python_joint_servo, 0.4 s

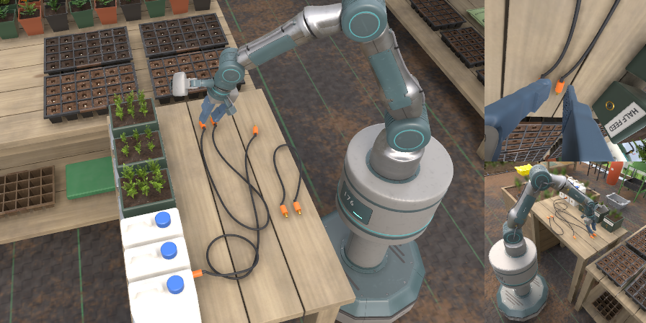R joints 38 23 103 -8 31 68, 504 -396 916, 25 -29 -92, 94 -13 30, 25. Torso joints 53. Base. Camera 966 598 1973, -34 -56 -76, -86 52 0
arm.servo_j([0.668, 0.401, 1.803, -0.136, 0.549, 1.184])
arm.gripper.move(0.025)
torso.move(0.053)
base.move(0.000, 0.000, 0.000)

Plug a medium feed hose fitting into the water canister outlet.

arm.servo_j([0.665, 0.409, 1.803, -0.145, 0.539, 1.195])
